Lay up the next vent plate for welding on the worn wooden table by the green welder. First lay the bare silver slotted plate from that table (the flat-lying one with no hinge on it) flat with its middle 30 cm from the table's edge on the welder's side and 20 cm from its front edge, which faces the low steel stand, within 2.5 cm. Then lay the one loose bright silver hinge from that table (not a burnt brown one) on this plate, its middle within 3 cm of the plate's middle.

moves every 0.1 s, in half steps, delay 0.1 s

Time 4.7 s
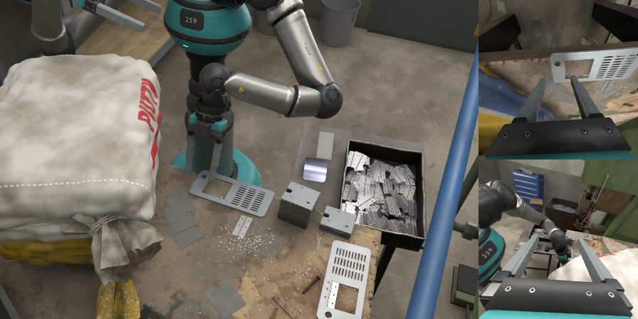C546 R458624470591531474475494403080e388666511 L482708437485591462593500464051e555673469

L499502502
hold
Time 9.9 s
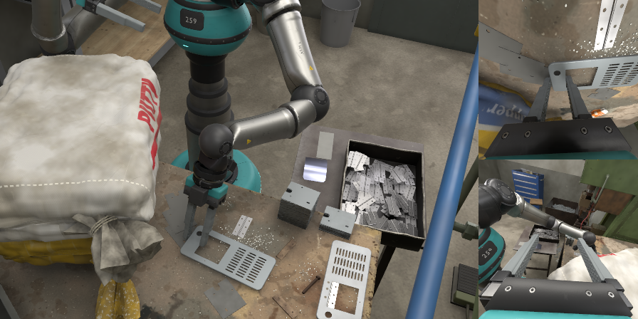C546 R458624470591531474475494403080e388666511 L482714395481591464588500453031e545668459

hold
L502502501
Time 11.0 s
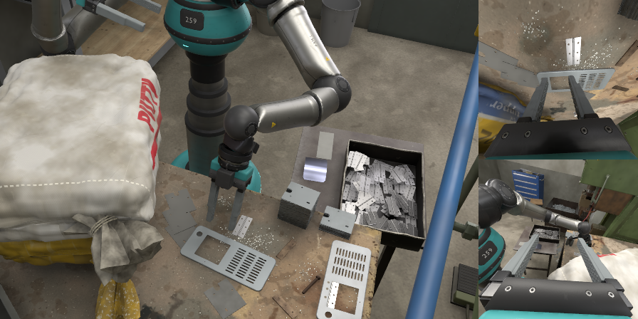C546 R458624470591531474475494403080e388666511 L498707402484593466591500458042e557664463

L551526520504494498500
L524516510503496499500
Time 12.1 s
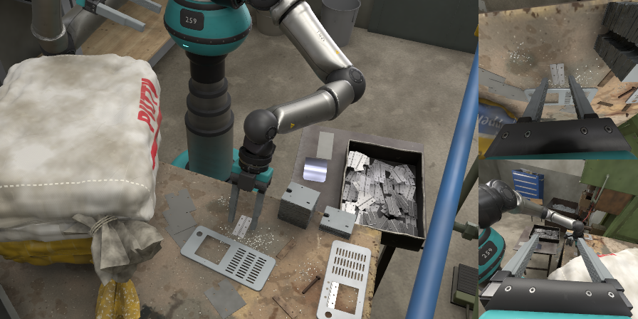C546 R458624470591531474475494403080e388666511 L507713405487594468593500462042e566662468

L500512500
L500512500
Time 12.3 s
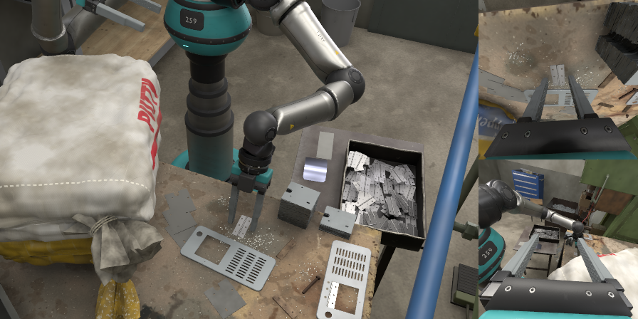C546 R458624470591531474475494403080e388666511 L507714405487594468593500463042e566663469

L500512500e501496498
L502512501
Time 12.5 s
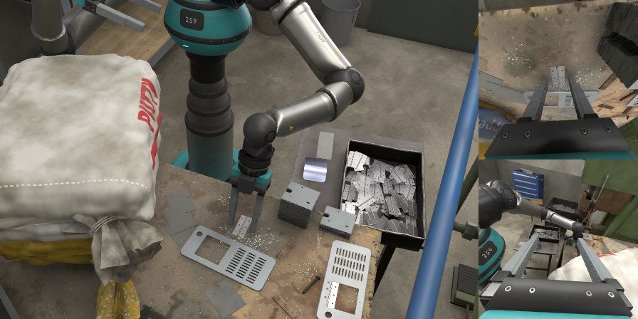C546 R458624470591531474475494403080e388666511 L507714405487594468593500463042e565663469

L500500500e499504502
hold
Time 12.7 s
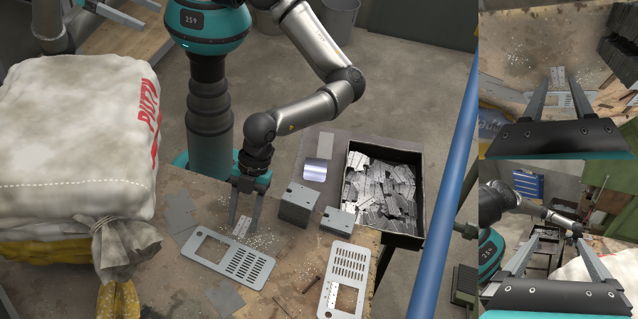C546 R458624471591531474475494403080e388666511 L507714405487594468593500463041e566662469

L500500500
hold
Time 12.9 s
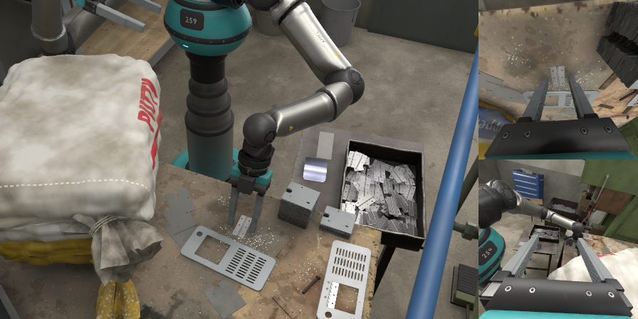C546 R458624470591531474475494403080e388666511 L507714405487594468593500463042e565663469

hold
hold
L500502500500500500491
L500502500500500500484
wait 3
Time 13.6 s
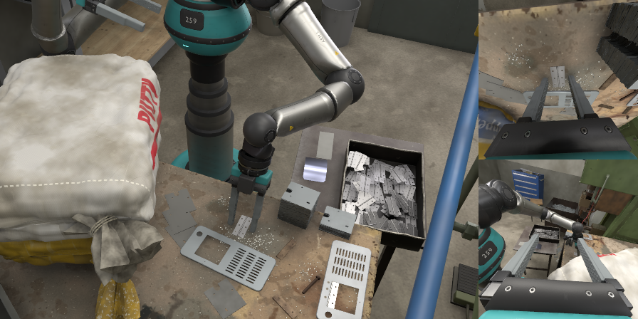C546 R458624470591531474475494403080e388666511 L507714405487594468593500463041e565663469

hold
hold
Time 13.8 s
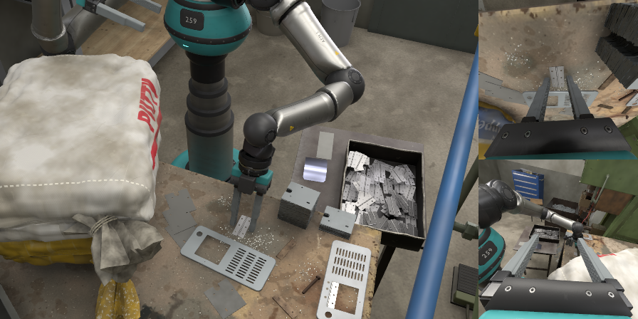C546 R458624470591531474475494403080e388666511 L508715405488594468593500464029e566663469

hold
L500494500
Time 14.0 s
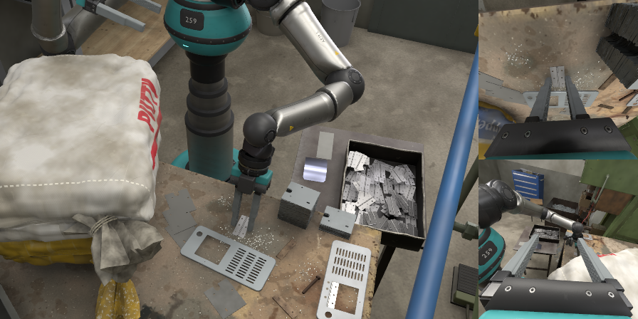C546 R458624470591531474475494403080e388666511 L507715405488594468593500463027e565663469

L500484500
L500470500
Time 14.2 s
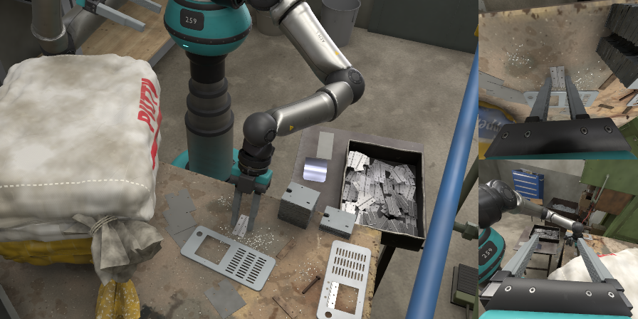C546 R458624470591531474475494403080e388666511 L507714405487594468593500463027e566663469

L500462500
L501472498
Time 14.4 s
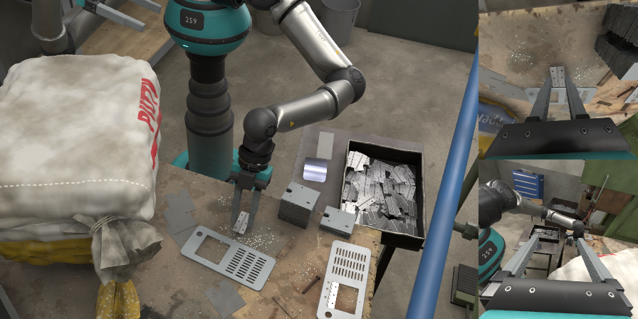C546 R458624470591531474475494403080e388666511 L507710406487594468593500463027e566662468

hold
L500500500
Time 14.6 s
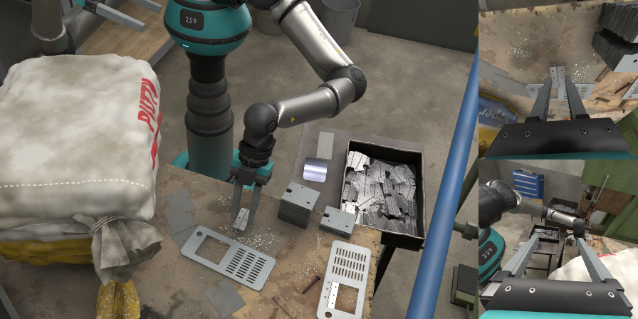C546 R458624470591531474475494403080e388666511 L507708405487594468593500463027e566661468

hold
L498500496
L493496481500504500500
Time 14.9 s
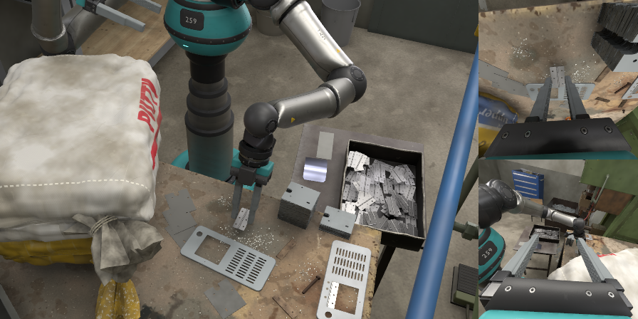C546 R458624470591531474475494403080e388666511 L507708405487594468593500463027e566661468

L488492459501506498500
L481492439500508500500
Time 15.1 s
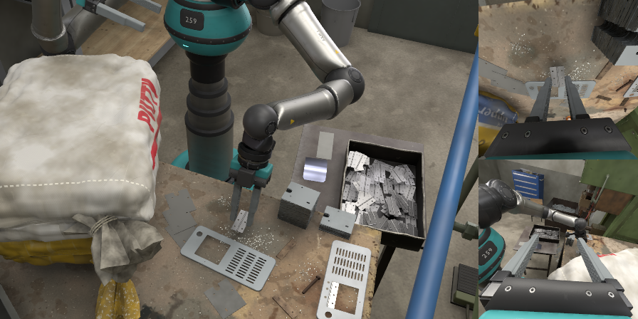C546 R458624470591531474475494403080e388666511 L507707402487594469592500462027e565661467

L478496425500510500500
L482512435498510499500
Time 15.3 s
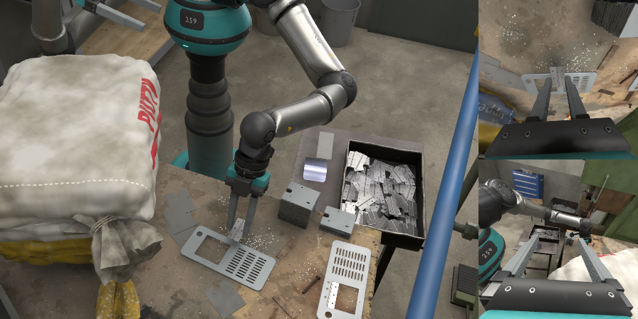C546 R458624470591531474475494403080e388666511 L504707395486594469591500459027e560662463

L486528454498506499500
L492530474
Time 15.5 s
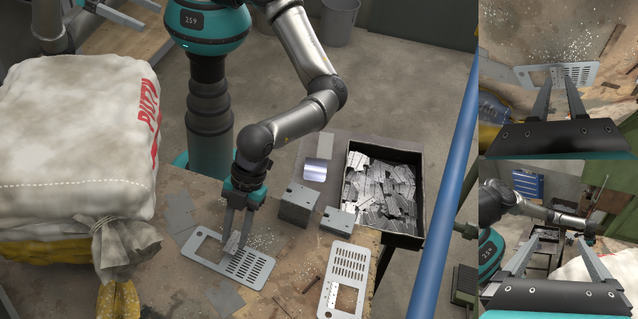C546 R458624470591531474475494403080e388666511 L502709389485594470590500456027e554662459

L497524486
L499514494
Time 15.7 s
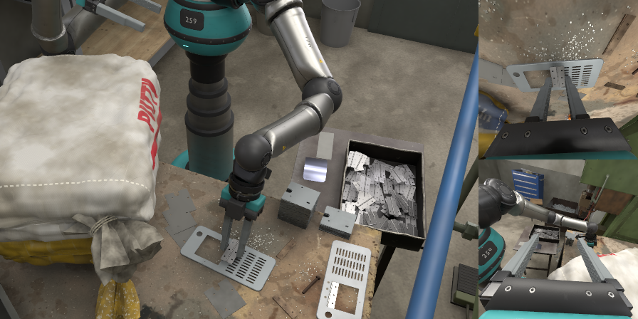C546 R458624470591531474475494403080e388666511 L502712386485594470589500455027e551663458

L500510500499500502508
hold
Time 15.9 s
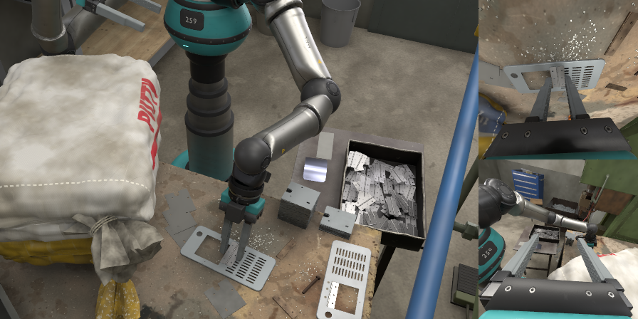C546 R458624470591531474475494403080e388666511 L502713386485594470589500455027e550663458

hold
hold
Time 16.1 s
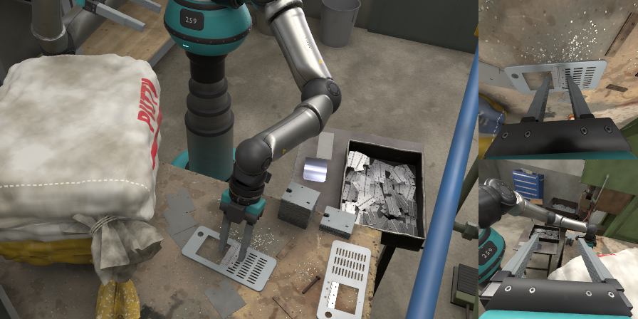C546 R458624470591531474475494403080e388666511 L502713386485594469589500455035e551664458

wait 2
L499484502
L501466506500500500540
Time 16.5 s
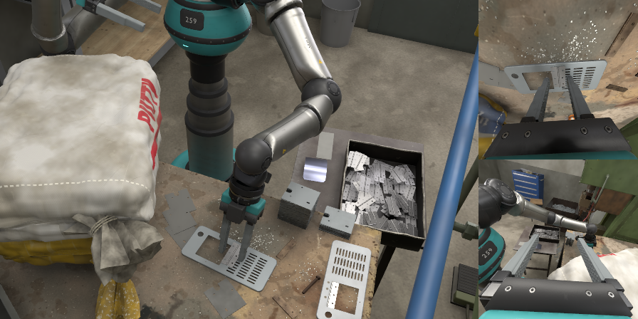C546 R458624470591531474475494403080e388666511 L502713386485594469589500455035e551664458

L506442518500500500540
L511428535500500500540
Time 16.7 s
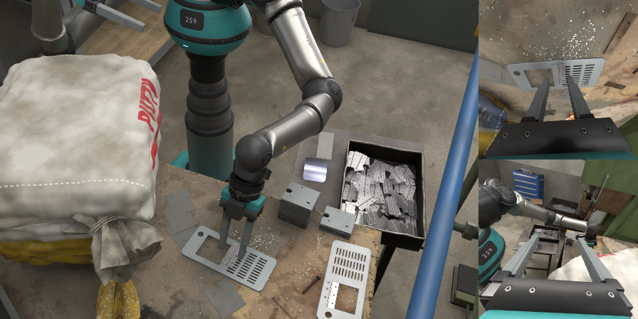C546 R458624470591531474475494403080e388666511 L502710387485594469589500455038e551663458

L518430551501500498533
L520444562
